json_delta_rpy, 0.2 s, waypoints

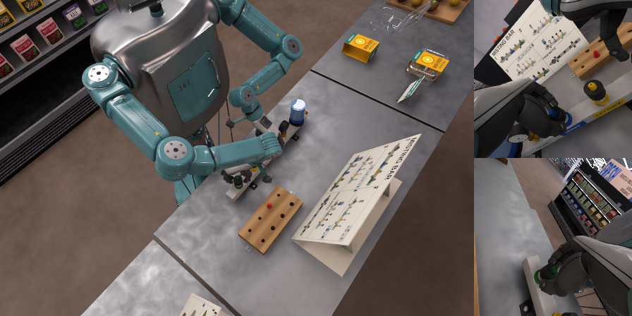R 392 -119 91, 0 -1 -100, -82 -57 0, 35, tips 15 21 124, 21 72 125, 4 71 125. L 390 59 92, 1 0 -100, -99 -14 -1, 34, tips 15 -22 124, 21 -71 125, 4 -71 125. Base. Camera 775 -449 1049, -39 35 -85, 76 64 -9

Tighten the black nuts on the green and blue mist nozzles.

{"right": {"position": {"x": -0.8, "y": 0.6, "z": 0.0}, "rotation": {"roll": 0.0, "pitch": 0.0, "yaw": -0.5}, "grip": 0.29, "thumb": {"thumb_x": -0.1, "thumb_y": 3.3, "thumb_z": 0.0}, "index": {"index_x": 0.0, "index_y": -3.2, "index_z": 0.0}, "middle": {"middle_x": 0.0, "middle_y": -5.0, "middle_z": 0.0}}, "left": {"position": {"x": 0.6, "y": 1.1, "z": 0.0}, "rotation": {"roll": 0.3, "pitch": 0.4, "yaw": -0.5}, "grip": 0.27, "thumb": {"thumb_x": -0.1, "thumb_y": -3.6, "thumb_z": 0.0}, "index": {"index_x": 0.0, "index_y": 4.0, "index_z": 0.0}, "middle": {"middle_x": 0.0, "middle_y": 5.0, "middle_z": 0.0}}}
